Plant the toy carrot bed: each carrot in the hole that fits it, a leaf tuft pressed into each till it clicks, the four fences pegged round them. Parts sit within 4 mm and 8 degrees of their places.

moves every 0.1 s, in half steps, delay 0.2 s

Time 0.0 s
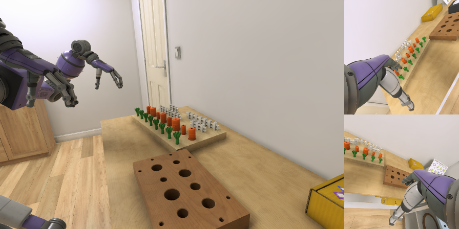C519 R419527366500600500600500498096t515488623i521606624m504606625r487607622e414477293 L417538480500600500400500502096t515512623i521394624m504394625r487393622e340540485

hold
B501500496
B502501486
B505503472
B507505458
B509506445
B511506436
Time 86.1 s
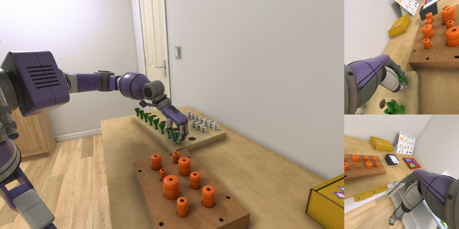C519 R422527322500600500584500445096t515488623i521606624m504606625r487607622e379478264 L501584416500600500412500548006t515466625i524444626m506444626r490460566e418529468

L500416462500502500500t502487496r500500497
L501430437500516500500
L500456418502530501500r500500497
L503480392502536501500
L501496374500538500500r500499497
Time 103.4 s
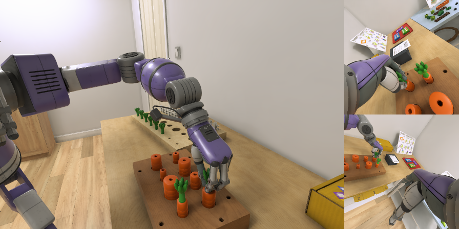C519 R422528322500600500584500445096t515488623i521606624m504606625r487607622e378479264 L518573334502600501447500585003t516464624i524447624m506445624r490457556e465512416

hold
L500498500
hold
hold
hold
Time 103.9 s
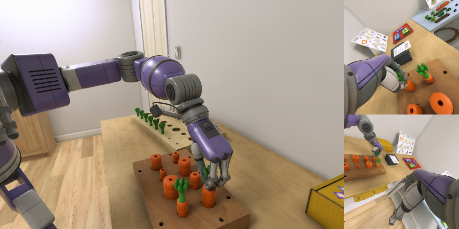C519 R422527322500600500584500445096t515488623i521606624m504606625r487607622e378478264 L518571334502600501447500585002t516463624i524447624m505445624r490457556e465511416

L499506502
L497510501
L497514501
L497512501t500486495i498507497m500508496
Lt500495499i499502499m500503499
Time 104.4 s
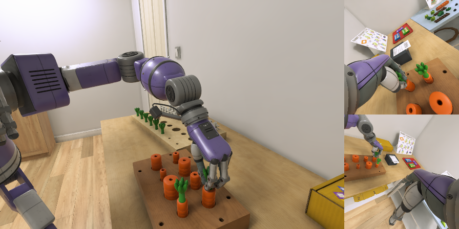C519 R422527322500600500584500445096t515488623i521606624m504606625r487607622e378478264 L517572334502600501447500585002t516463624i524447624m505445624r490457556e465511417

Lt500501500i500499500m500499500
Lt500501500i500498500m500498500
Lt500501499i500498500m500497500
Lt500502500i500498500
Lt500506500i500493500m500493501r500501502
Lt500511500i500485500m501485501r500501505
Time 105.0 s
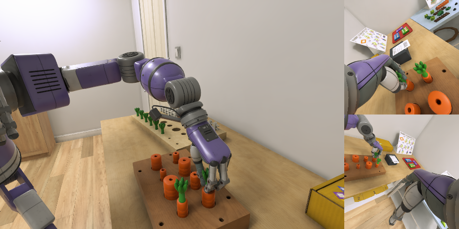C519 R422527322500600500584500445096t515488623i521606624m504606625r487607622e378478264 L517573335502600501447500585006t516465624i525445624m505444624r490457556e465511417

Lt499514500i499481500m501478501r500501506
Li499487501m501486501r500501505
Lm501495501r500501505
Lr500501504
Lm500502500
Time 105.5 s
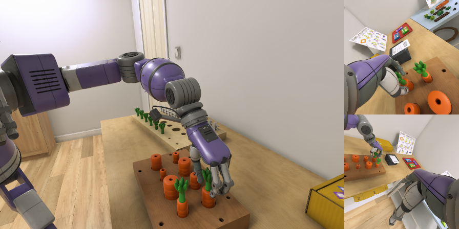C519 R422527322500600500584500445096t515488623i521606624m504606625r487607622e378478264 L517573335502600501447500585039t515479624i524426625m506424625r490459561e465511417

Lr500500502
Lr500500501
L500498500
L500494500
L500490500
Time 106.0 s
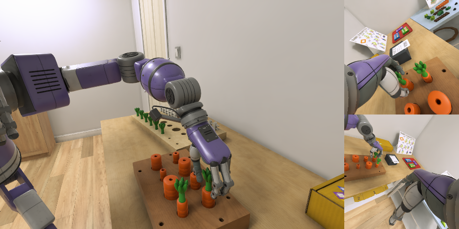C519 R422527322500600500584500445096t515488623i521606624m504606625r487607622e378478264 L517573335502600501447500585041t515481624i524425625m506425625r490460566e465511417

L502488501
L501488503
L499486502
L498484499
L501480498
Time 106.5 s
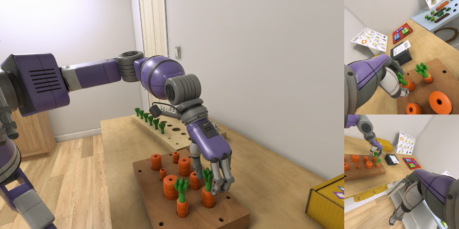C519 R422527322500600500584500445096t515488623i521606624m504606625r487607622e378478264 L517571335502600501447500585041t515481624i524425625m506425625r490460566e465511417

L500468500
L501454503t500498500i500503500m500502500
L497436512500498500500t500497500i500502500
L492434528500496500500t501490499i500505499m500505499r500500498
L479464565500492500500t500499500i500501500m500501500r500501500
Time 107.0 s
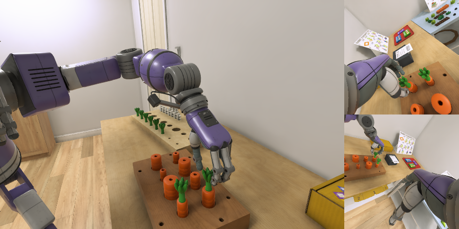C519 R422527322500600500584500445096t515488623i521606624m504606625r487607622e378478264 L517563335502600501447500585040t515481624i524426625m506426625r490460566e464508417

L468500602502486501500r500500501
L465518624501484503500r500500501
L465522624499484502500
L464522621500484500500
L463522623502484501500
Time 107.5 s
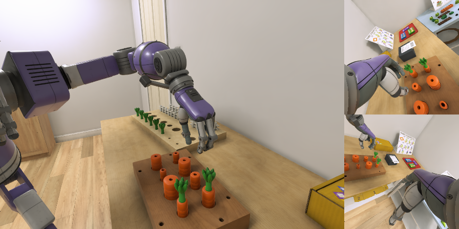C519 R422527322500600500584500445096t515488623i521606624m504606625r487607622e378479264 L511556355502600501439500579035t515478624i524428625m506428625r490460566e456507436

L463520623501484503500
L463522623501484503500e414558572
L463522623499484502500e409552562
L464522625500482500500
L464522625502482501500
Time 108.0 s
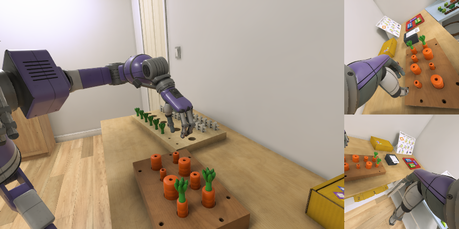C519 R422527322500600500584500445096t515488623i521606624m504606625r487607622e378478263 L501562387501600500428501569036t515479624i524428625m506428625r490460566e435522460

L464518621501484503500
L464520621501484503500e409540522
L466520617502484501500e416530515
L468518610502486501500e427524509
L473516591499488502500
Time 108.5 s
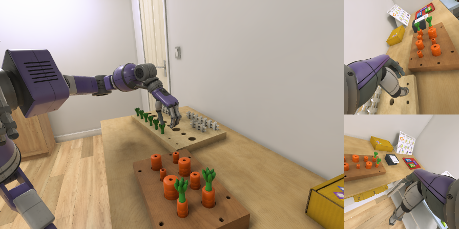C519 R422527322500600500584500445096t515488623i521606624m504606625r487607622e379478264 L491567420501600500418501557036t515479624i524428625m506428625r490460566e409535470

L481512566499492502500
L486508546502494501500
L493504524
hold
hold
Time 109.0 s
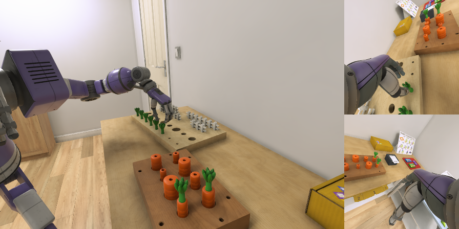C519 R422527322500600500584500445096t515488623i521606624m504606625r487607622e379478264 L485571442500600500413500549036t515479624i524428625m506428625r490460566e395540471

hold
hold
hold
hold
L502516501
L502534501
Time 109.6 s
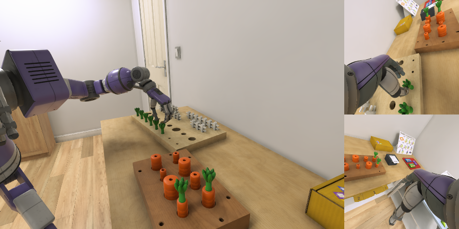C519 R422527322500600500584500445096t515488623i521606624m504606625r487607622e379478264 L485571443500600500412500548036t515479624i524428625m506428625r490460566e395540471

L502546501
L500548500498500499500t500498500i500503500m500503500
L500542500t500495500i500505500m500505500
L500534500i500505500m500505500
L500520500i500505500m500505500
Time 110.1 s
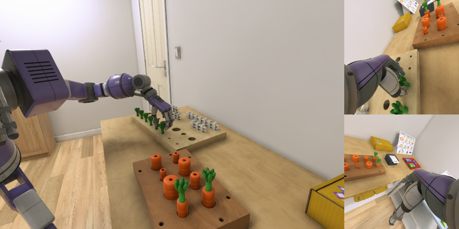C519 R422527322500600500584500445096t515488623i521606624m504606625r487607622e379478264 L485581443500600500412500548034t515478624i524430625m506429625r490460566e393543471

Lt500497500i500505500m500505500
Lt500497500i500505500m500505500
Lt500497500i500505500m500505500
Lt500497500i500505500m500505500
Lt500496500i500506500m500505500
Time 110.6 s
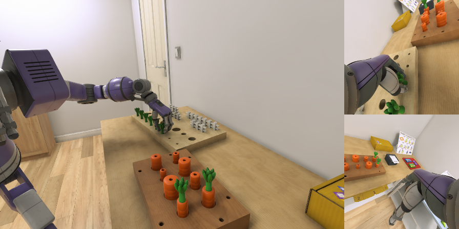C519 R422527322500600500584500445096t515488623i521606624m504606625r487607622e379478264 L485584443500600500412500548020t515472624i524438626m506437625r490460566e393544470

Li500506500m500505500
Lt500496500i500506500m500505500
Lt500496501i500506500m500505500
Lt500496500m500505499
Lt500496498i499503498m500502498
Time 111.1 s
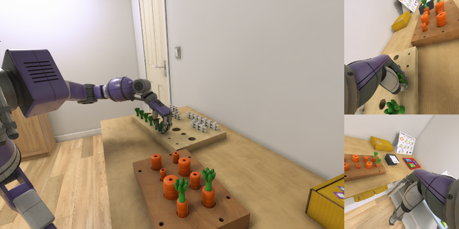C519 R422527322500600500584500445096t515488623i521606624m504606625r487607622e379478264 L485584443500600500412500548008t515468624i524445626m506445626r490460566e393544470

L500498500t501489496i498506497m500503497r500500497
L501480498t502484495i497508496m500505497
L501460491t502487496i498507497r500500497
L505454465t502487496m499506497r500500497
L507458434500498500500r500500497e527478505
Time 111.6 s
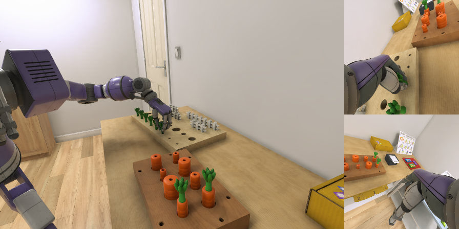C519 R422527322500600500584500445096t515488623i521606624m504606625r487607622e379478264 L485581443500600500412500548004t515466624i524447625m507446625r490460563e393544470

L511462406500496500500r500500497
L512470388500496500500
L513474382500496500500i498507497m500506498r500499497
L513474379500496500500
L514474377
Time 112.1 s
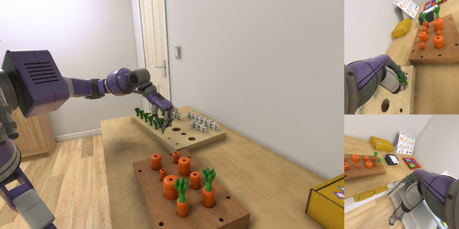C519 R422527322500600500584500445096t515488623i521606624m504606625r487607622e379478264 L487571421500600500411500546004t515466624i524447625m506446625r490460560e402538471

L515472376498496499500r500499498
L512474376
L512474376500496500500
L513474379500496500500
L513474379497496501500
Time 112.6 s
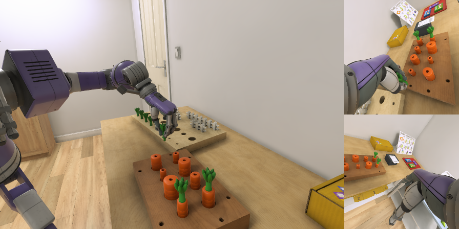C519 R422527322500600500584500445096t515488623i521606624m504606625r487607622e379478264 L491564388500600500410500543004t515466624i523447625m506446625r490458556e427527464

L513472379498496499500
L513472382498496499500e577440400
L511478394e560454410
L507482411500498500500e545466418
L506484436
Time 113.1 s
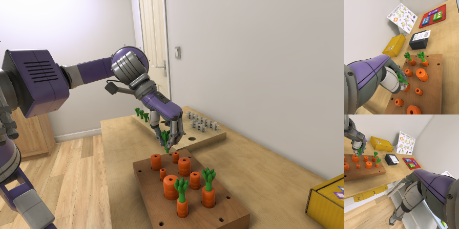C519 R422527322500600500584500445096t515488623i521606624m504606625r487607622e379478264 L494557356500600500408500540004t515466624i523447625m506446625r490458556e452509442

L505490454498498499500
L505494477
L501498494
hold
hold
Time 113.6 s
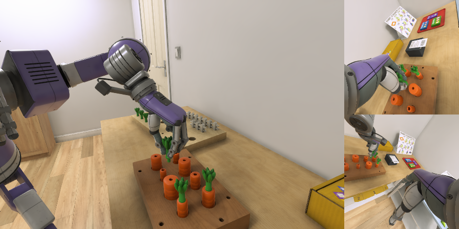C519 R422527322500600500584500445096t515488623i521606624m504606625r487607622e379478264 L496555343500600500408500539004t515466624i523447625m506446625r490458556e459502427

hold
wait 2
L501524498504500500500
L502546497508500498500
L502556497507500497500
L500554500
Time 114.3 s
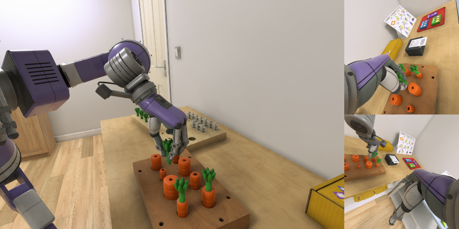C519 R422527322500600500584500445096t515488623i521606624m504606625r487607622e379478264 L496558343500600502408500539004t515466624i523447625m506446625r490458556e460503427

L500544500
L498532499
L500518500502500501500
hold
L500500500500500500500
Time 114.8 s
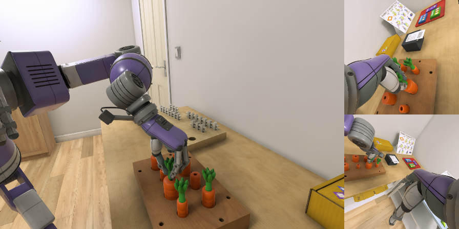C519 R422527322500600500584500445096t515488623i521606624m504606625r487607622e379478264 L496569343502600504408500539004t515466624i523447625m506446625r490458556e461506424

hold
hold
L500508500t501485495i499508497m500507496r500499500
L500518500t502481493i498510496m499509495
L500522500
L499528502
